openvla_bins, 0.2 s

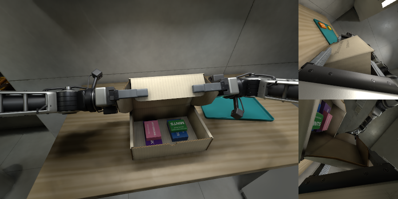R 124 -24 394, -99 9 -9, 8 -10 -99, 100. L -21 -11 379, 99 -9 11, 10 -11 -99, 100. Base. Head -4 40. Camera 1284, 0 -77 -64

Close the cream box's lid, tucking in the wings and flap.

110 130 127 128 131 128 230 146 127 131 126 124 129 232 128 128 128 128 128
